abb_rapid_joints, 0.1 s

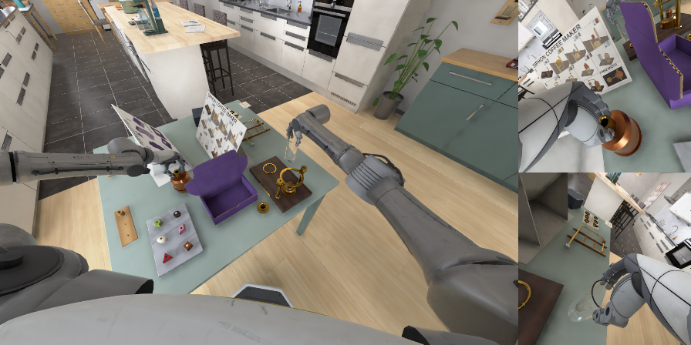R joints 62 14 -46 46 47 -51 8, 851 -63 142, 1 -1 -100, 88 48 0, 50, tips 13 16 134, 26 83 135, 7 82 135, -11 44 63. L joints 43 85 -79 106 70 -17 11, 572 458 120, 0 0 -100, -86 52 0, 21, tips 15 -32 134, 25 -68 135, 7 -69 135, -11 -47 60. Torso joints 823. Base. Camera 132 14 736, 62 9 -78, 14 -99 0
T_ROB_R: MoveAbsJ [61.7,14.2,-45.7,46.4,47.2,-50.7,7.6], vmax, fine, tool0;
T_ROB_R: g_MoveTo 49.7;
T_ROB_R: Set_thumb [13.0,16.4,134.0];
T_ROB_R: Set_index [26.4,82.8,135.4];
T_ROB_R: Set_middle [7.0,81.8,135.0];
T_ROB_R: Set_ring [-10.7,44.3,63.1];
T_ROB_L: MoveAbsJ [43.0,84.9,-78.7,106.2,69.7,-16.5,11.3], vmax, fine, tool0;
T_ROB_L: g_MoveTo 20.7;
T_ROB_L: Set_thumb [15.5,-31.8,134.1];
T_ROB_L: Set_index [25.3,-68.2,135.1];
T_ROB_L: Set_middle [6.6,-69.2,134.9];
T_ROB_L: Set_ring [-10.9,-47.1,59.9];
Set_torso [822.6];
Set_base [0.0,0.0,0.0];

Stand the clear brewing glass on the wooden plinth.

T_ROB_R: MoveAbsJ [61.7,15.4,-45.1,49.5,46.7,-52.9,8.9], vmax, fine, tool0;
T_ROB_R: g_MoveTo 35.1;
T_ROB_R: Set_thumb [15.0,43.5,128.8];
T_ROB_R: Set_index [24.6,67.6,132.6];
T_ROB_R: Set_middle [6.6,68.6,131.2];
T_ROB_R: Set_ring [-10.7,45.0,61.1];
T_ROB_L: MoveAbsJ [44.2,86.4,-78.5,107.9,70.8,-17.5,11.2], vmax, fine, tool0;
T_ROB_L: g_MoveTo 5.6;
T_ROB_L: Set_thumb [15.5,-58.8,125.1];
T_ROB_L: Set_index [23.8,-55.8,130.7];
T_ROB_L: Set_middle [5.9,-56.2,129.4];
T_ROB_L: Set_ring [-10.8,-46.5,60.3];
Set_base [-0.1,0.1,0.0];
